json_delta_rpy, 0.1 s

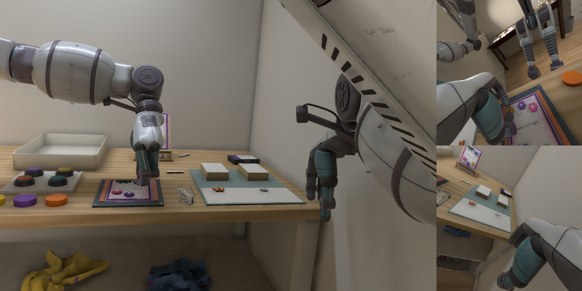R 536 -425 52, 1 0 -100, 99 12 1, 79, tips 22 8 153, 30 108 154, 6 108 154. L 550 -34 29, -2 -2 -100, 83 56 -2, 7, tips 24 -37 134, 27 -73 136, 9 -56 80. Base. Camera -132 -341 279, 96 20 -20, 21 -97 7

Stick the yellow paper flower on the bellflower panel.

{"left": {"position": {"x": 0.4, "y": -0.5, "z": -8.0}, "grip": 0.00}}
